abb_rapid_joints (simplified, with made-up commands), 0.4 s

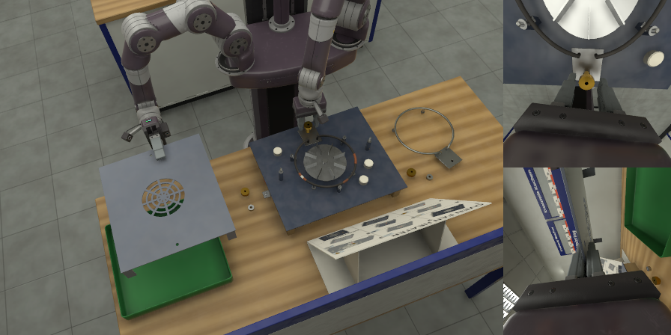R joints 76 35 44 94 -83 -92 -84, 357 -475 218, 99 12 6, 6 1 -100, 8. L joints -40 9 40 110 1 21 -142, 285 -3 117, -1 0 -100, -2 -100 0, 42. Torso joints 744. Base. Camera 1086 -286 1277, -51 5 -86, 22 97 -7
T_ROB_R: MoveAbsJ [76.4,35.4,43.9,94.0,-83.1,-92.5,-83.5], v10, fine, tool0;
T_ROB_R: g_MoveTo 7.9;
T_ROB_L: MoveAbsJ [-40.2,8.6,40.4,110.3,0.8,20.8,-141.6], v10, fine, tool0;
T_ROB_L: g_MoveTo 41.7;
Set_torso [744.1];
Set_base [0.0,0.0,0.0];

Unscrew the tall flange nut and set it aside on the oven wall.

T_ROB_R: MoveAbsJ [76.3,36.1,44.2,93.5,-82.9,-94.1,-84.2], v10, fine, tool0;
T_ROB_R: g_MoveTo 0.0;
T_ROB_L: MoveAbsJ [-40.2,9.7,41.2,109.9,0.6,19.3,-141.2], v30, fine, tool0;
